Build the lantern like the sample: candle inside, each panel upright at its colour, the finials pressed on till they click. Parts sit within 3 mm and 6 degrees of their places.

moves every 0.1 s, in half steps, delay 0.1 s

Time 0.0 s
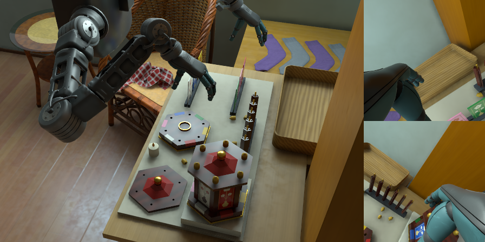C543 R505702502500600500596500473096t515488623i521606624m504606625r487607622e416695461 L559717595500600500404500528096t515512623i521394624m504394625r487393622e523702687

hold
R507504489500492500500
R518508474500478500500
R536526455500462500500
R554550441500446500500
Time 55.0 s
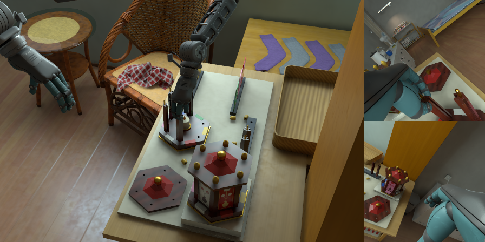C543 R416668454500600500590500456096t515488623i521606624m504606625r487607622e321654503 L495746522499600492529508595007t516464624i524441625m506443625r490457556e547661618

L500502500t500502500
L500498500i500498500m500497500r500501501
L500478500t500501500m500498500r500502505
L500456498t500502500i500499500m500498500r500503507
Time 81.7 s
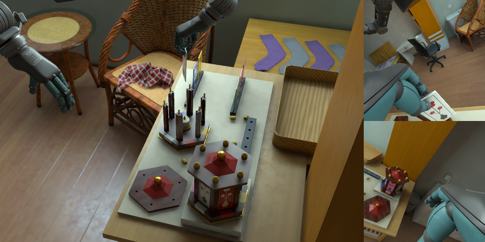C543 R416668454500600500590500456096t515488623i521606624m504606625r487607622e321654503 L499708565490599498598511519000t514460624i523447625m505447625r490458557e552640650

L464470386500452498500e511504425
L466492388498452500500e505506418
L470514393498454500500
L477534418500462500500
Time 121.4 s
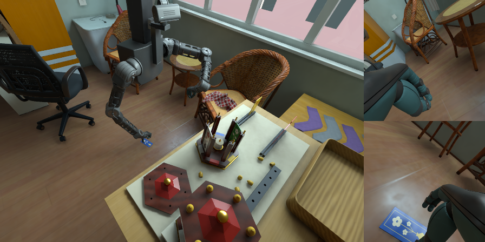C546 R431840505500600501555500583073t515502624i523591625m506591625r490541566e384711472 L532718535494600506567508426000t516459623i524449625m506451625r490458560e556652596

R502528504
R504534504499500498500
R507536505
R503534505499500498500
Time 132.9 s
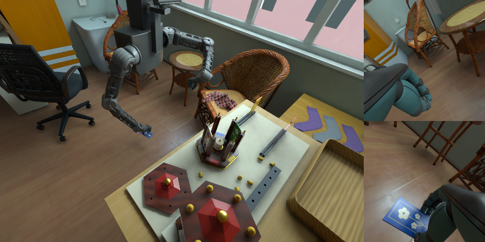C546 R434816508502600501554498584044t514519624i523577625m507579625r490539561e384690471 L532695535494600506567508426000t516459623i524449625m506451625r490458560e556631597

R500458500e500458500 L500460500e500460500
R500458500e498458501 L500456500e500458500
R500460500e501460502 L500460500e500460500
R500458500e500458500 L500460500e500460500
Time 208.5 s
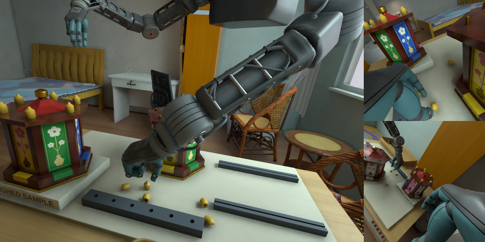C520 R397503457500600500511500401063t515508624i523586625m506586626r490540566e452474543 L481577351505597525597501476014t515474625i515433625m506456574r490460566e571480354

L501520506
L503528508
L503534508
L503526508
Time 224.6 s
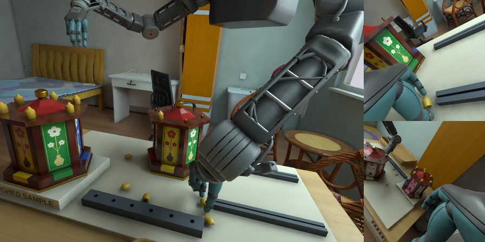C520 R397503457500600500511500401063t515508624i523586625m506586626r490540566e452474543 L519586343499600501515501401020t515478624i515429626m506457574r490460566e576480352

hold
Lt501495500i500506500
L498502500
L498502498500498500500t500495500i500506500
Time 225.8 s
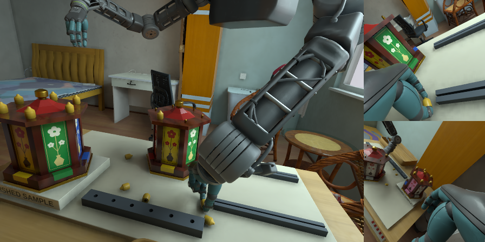C520 R397503457500600500511500401063t515508624i523586625m506586626r490540566e452474543 L518586342499600501516501401009t515471624i516438625m506457572r490460563e576480353

L498492500i502514495m500500497
L496482499500502500500m500500497r500500497
L494466497500506500500
L496454498500512500500t501486496m500500497r500499497
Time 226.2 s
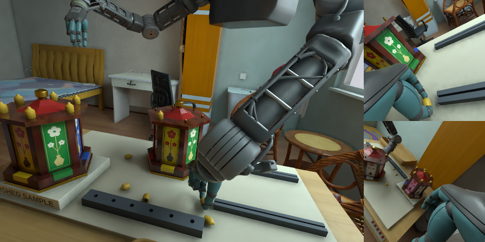C520 R397503457500600500511500401063t515508624i523586625m506586626r490540566e452474543 L518584342499600501515501401008t515471624i515438625m507456568r490460560e576479352

L507458505500520500500
L522472517500530500500m500500497r500499498
L546496536500544500500e518482486
L566516551500554500500
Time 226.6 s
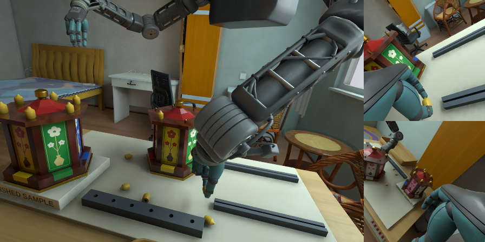C520 R397503457500600500511500401063t515508624i523586625m506586626r490540566e452474543 L520576344499600500501500400008t515471624i515438625m507456565r490459557e581474348

L575528558502560498500t502486496i502514496m500499498r500498499
L573532560502558498500
L550528547500548500500
L531522528500534500500
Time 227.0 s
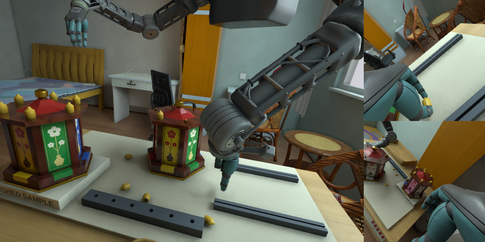C520 R397503457500600500511500401063t515508624i523586625m506586626r490540566e452474543 L535581355499600501459500409009t515470624i515438626m507455563r490457556e585473347

L513516512500518500500
L504512502
L500510500
L500508500
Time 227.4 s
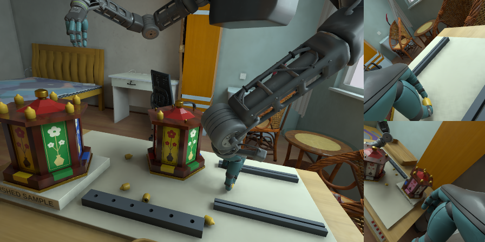C520 R397503457500600500511500401063t515508624i523586625m506586626r490540566e452474543 L539585359499600501445500417009t515470624i515437626m507455563r490457556e585475348

hold
L500502500
hold
hold
hold
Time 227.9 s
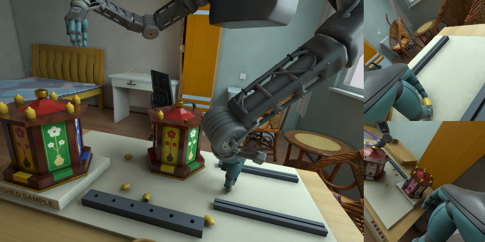C520 R397503457500600500511500401063t515508624i523586625m506586626r490540566e452474543 L539586359499600501445500416009t515470624i515437626m507455563r490457556e584476348

Lt500493498i501508498
Lt499500500i500501500
Lt500502500i500498500
Lt501504500i500496500
Lt501507500i500492499m500500502r500501502
Lt500506500m500503504r500502506
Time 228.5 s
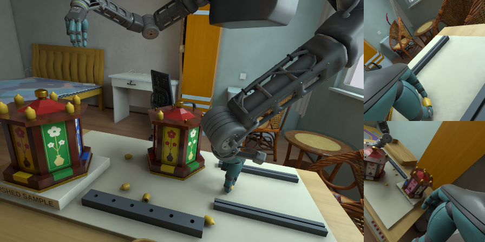C520 R397503457500600500511500401063t515508624i523586625m506586626r490540566e452474543 L539586359499600501445500416013t515473624i515435626m507455563r490457556e584476348

Lt500502500i500496500m500501509r500503507
Lm500501507r500502506
Lt500499500m500499506r500501504
Li500501500r500500503
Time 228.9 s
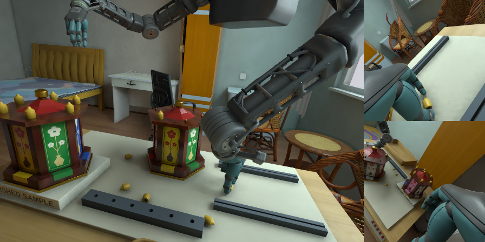C520 R397503457500600500511500401063t515508624i523586625m506586626r490540566e452474543 L539586359499600501445500416020t515477624i515428626m507457570r490460563e584476348

hold
Lm499500501
hold
Lm500500501
L500496500i500501500
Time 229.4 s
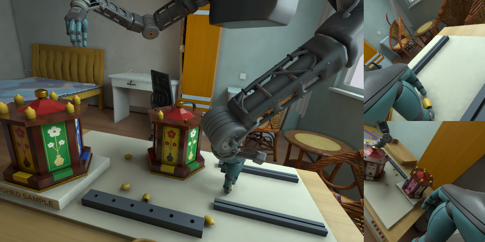C520 R397503457500600500511500401063t515508624i523586625m506586626r490540566e452474543 L539586359499600501445500416019t515477624i515429626m506457573r490460566e585476348

L500476500t500495499i501506499
L500454500t500497500i500504500e515466480
L501432504t500495499i500505499e525456475
L500418512500494500500t499500500i499500500
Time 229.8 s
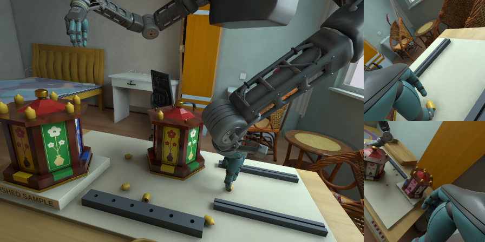C520 R397503457500600500511500401063t515508624i523586625m506586626r490540566e452474543 L539581359499600501445500416014t516474624i516433625m507457574r490460566e586472346

L505420523502472498500t500497499i500504499
L506428529502448498500t500503501i500499501
L508440531500436500500t500497500i500504499m500500499
L508454529500430500500t500501501i500498501m499500500
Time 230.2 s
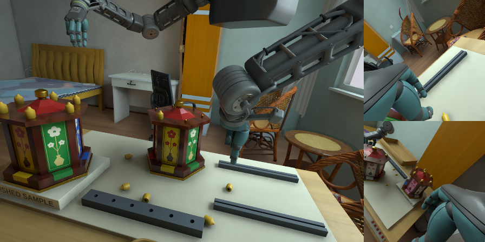C520 R397503457500600500511500401063t515508624i523586625m506586626r490540566e452474543 L540564364499600501463500407012t515472624i515435625m507457574r490460566e598463342

L509466525502428500500i500498500
L509472521502428500500m500500501
L510478519500430500500
L508484517500430502500
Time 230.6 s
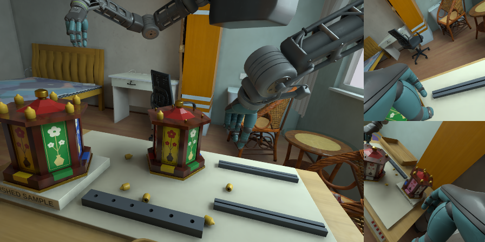C520 R397503457500600500511500401063t515508624i523586625m506586626r490540566e452474543 L542556369499600500515500401013t515473624i516433625m506457574r490460566e614455343

L508492515499430504500
L511498511497432506500
L507502507495450505500
L503502504493470507500
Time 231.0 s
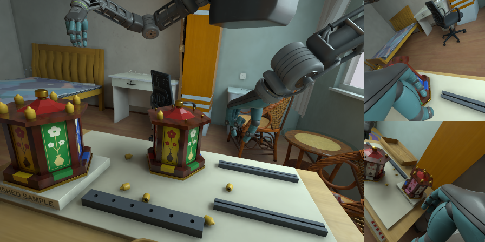C520 R397503457500600500511500401063t515508624i523586625m506586626r490540566e452474543 L544554372498600498563500422013t515473624i516433625m506457574r490460566e626448346

L502504502493478507500
L504506502493480507500
L504506501491480507500
L504504502491480507500
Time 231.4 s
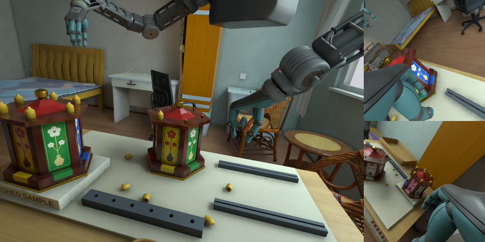C520 R397503457500600500511500401063t515508624i523586625m506586626r490540566e452474543 L545555373494600493577500436013t515473624i516433625m506457574r490460566e629445347

L504506502491486507500
L502510500489492509500
L500512498489496509500
L502512498489498507500
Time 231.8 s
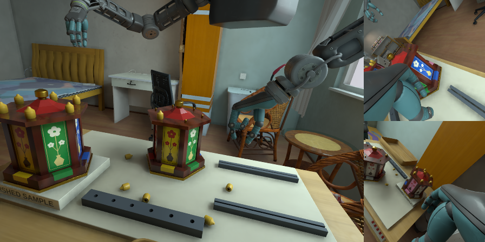C520 R397503457500600500511500401063t515508624i523586625m506586626r490540566e452474543 L545556372489598484584500445013t515473624i516433625m506457574r490460566e631445348

L502512498489496507500
L502512498487496506500
L500512498487496508500
L501512496487496508500
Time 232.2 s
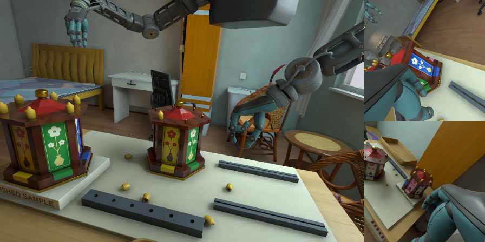C520 R397503457500600500511500401063t515508624i523586625m506586626r490540566e452474543 L545559372485596476585500447013t515473624i516433625m506457574r490460566e632448349

L501516494487496508500
L496534485478498513500
L493554477469500518500e521572541
L491562475469500518500e531586560
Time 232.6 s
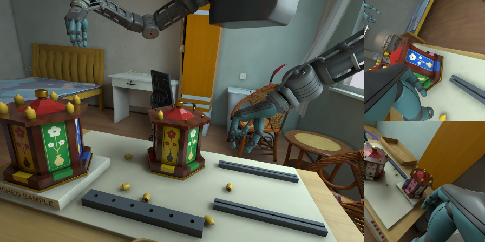C520 R397503457500600500511500401063t515508624i523586625m506586626r490540566e452474543 L545563369479591464587500450013t515473624i516433625m506457574r490460566e634453352

L493558473478500511500e525576560
L491550473489500505500
L492528481496500501500
L497508494
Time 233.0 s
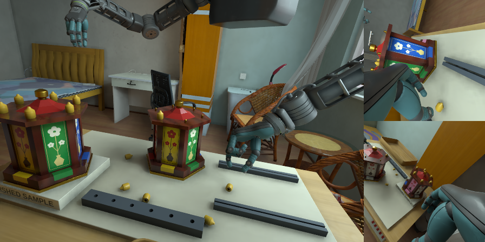C520 R397503457500600500511500401063t515508624i523586625m506586626r490540566e452474543 L543575363471582450587501450013t515473624i516433625m506457574r490460566e639469363

hold
hold
hold
hold
L499512504
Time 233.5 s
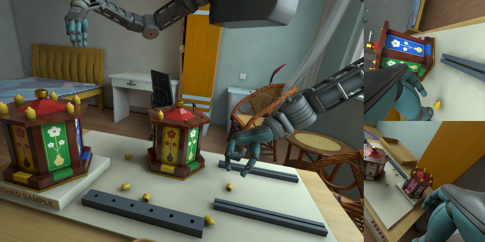C520 R397503457500600500511500401063t515508624i523586625m506586626r490540566e452474543 L542576362471581450587500450013t515473624i516433625m506457574r490460566e639471364

L497522508500502500500
L496522503
L495518493
L495514491
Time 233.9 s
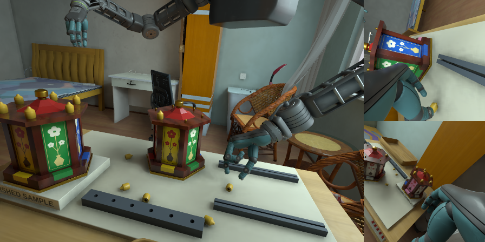C520 R397503457500600500511500401063t515508624i523586625m506586626r490540566e452474543 L542580363470581450586500449013t515473624i516433625m506457574r490460566e638474367

L495516491
L492524485
L488530480
L492522487
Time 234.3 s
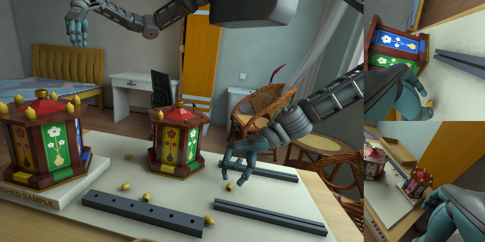C520 R397503457500600500511500401063t515508624i523586625m506586626r490540566e452474543 L540584360470581450586500449013t515473624i516433625m506457574r490460566e638478370

hold
hold
hold
L500500500500496500500t500494500i500504500
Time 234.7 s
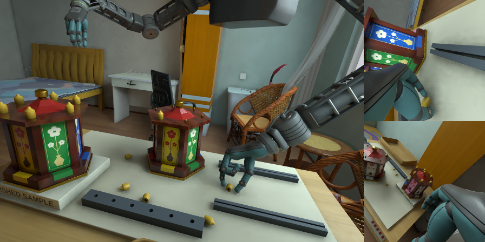C520 R397503457500600500511500401063t515508624i523586625m506586626r490540566e452474543 L539587359470581450586500449013t515473624i516433625m506457574r490460566e637482372

L502502500500490500500e494494487
Lt500494500i500504500e495496489
Lt500495500i500504500
Lt500495500i500505500
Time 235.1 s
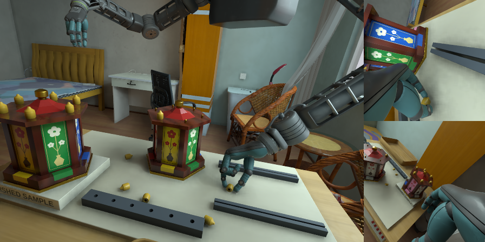C520 R397503457500600500511500401063t515508624i523586625m506586626r490540566e452474543 L540587359472581449588501453007t515468625i516436625m506457574r490460566e636481370

Lt500497499i500502499
Lt501492497i501507497m500500498r500500499
L500498500t502487495i502512495m500500497r500500497
L501488504t501486495i502514496m500500497
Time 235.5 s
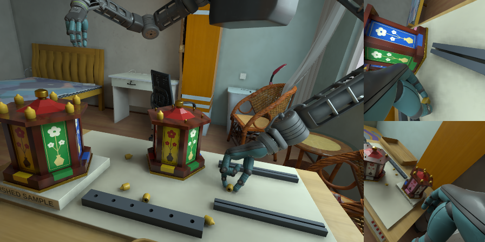C520 R397503457500600500511500401063t515508624i523586625m506586626r490540566e452474543 L540587359472581449588500453004t515467625i515438625m506457574r490460566e636481370

L505476507i502513496m500500497r500500497
L509458511t501487496m500500497r500500497
L512438520m500500497
L507412523m500500497r500499497
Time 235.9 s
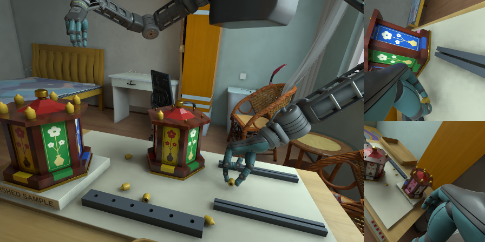C520 R397503457500600500511500401063t515508624i523586625m506586626r490540566e452474543 L541582360472581449588501453003t515466624i516438625m507456570r490460562e637476366

L501392524500502500500
L485382522500506500500m500500497r500499497
L467380520500510500500
L445388517500514502500m500500497r500499498
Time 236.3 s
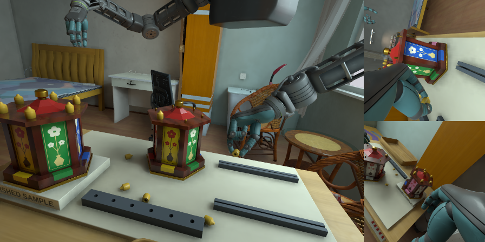C520 R397503457500600500511500401063t515508624i523586625m506586626r490540566e452474543 L541560365472581449587500451003t515466624i516438625m507456567r490459558e637457356

L429400517500514502500
L415418521500514500500
L404432526500516500500m500499499r500499499
L393450531504516497500
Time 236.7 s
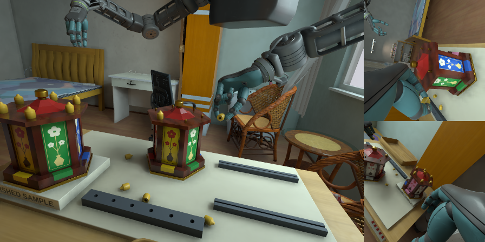C520 R397503457500600500511500401063t515508624i523586625m506586626r490540566e452474543 L526538370467581452582500443003t515466624i516438625m507456564r490458556e634450351

L393464535511514491500
L409478533522512483500
L432490524532508474500
L443496519539506467500
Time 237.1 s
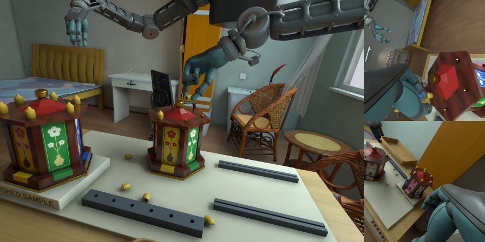C520 R397503457500600500511500401063t515508624i523586625m506586626r490540566e452474543 L505529377468587463575500434004t515466624i516438625m507455563r490457556e620464348

L443500521546504459500
L443502523552502454500
L447508523555502451500
L451512524555500449500
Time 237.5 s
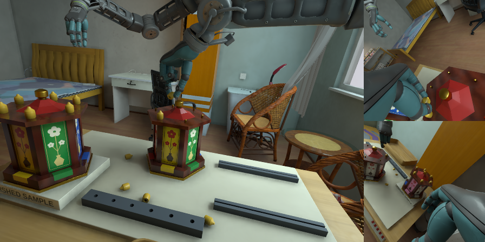C520 R397503457500600500511500401063t515508624i523586625m506586626r490540566e452474543 L493530383495600495573500431004t515466624i516438625m507455563r490457556e598472346

L455516522555500449500
L459522519553500450500
L466526516551498452500
L472530515546498454500
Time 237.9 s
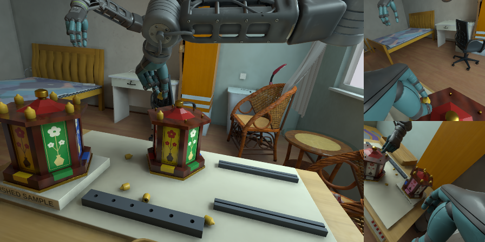C520 R397503457500600500511500401063t515508624i523586625m506586626r490540566e452474543 L485532390532588534572501430004t515466624i516438625m507455563r490457556e574480353

L481530510539500461500
L489528505530500470500
L496520499516498482500
hold
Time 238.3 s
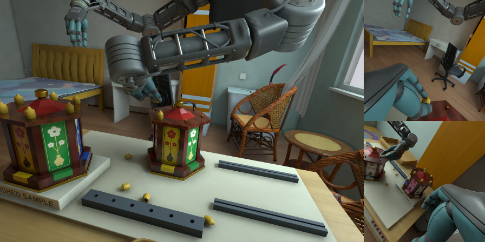C520 R397503457500600500511500401063t515508624i523586625m506586626r490540566e452474543 L481537393555561557572501430004t515466624i516438625m507455563r490457556e554483365

hold
L500502498500500500500
hold
L500500500
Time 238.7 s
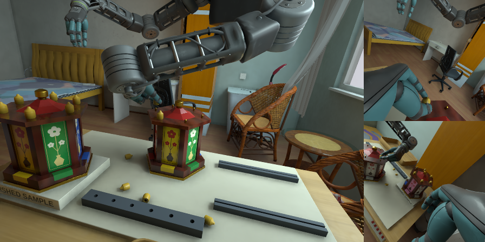C520 R397503457500600500511500401063t515508624i523586625m506586626r490540566e452474543 L481538393556558559572501431004t515466624i516438625m507455563r490457556e552483366

hold
L500500500495500505500
L498502500493500509500
L500504500493500507500
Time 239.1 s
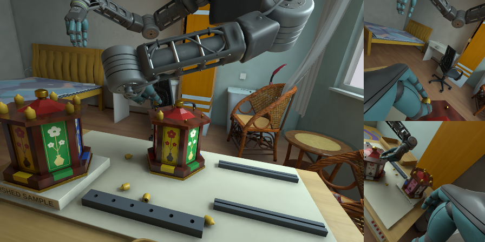C520 R397503457500600500511500401063t515508624i523586625m506586626r490540566e452474543 L481538393555559558572501431004t515466624i516438625m507455563r490457556e552483366

L500506500
L500506500
L500506500
L500508500
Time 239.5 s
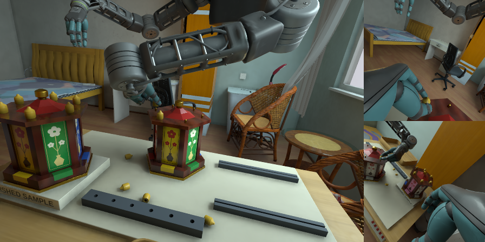C520 R397503457500600500511500401063t515508624i523586625m506586626r490540566e452474543 L481539393553563557572501431004t515466624i516438625m507455563r490457556e554483365

L502510500e496496499
L502512500
L500510498
L498508500
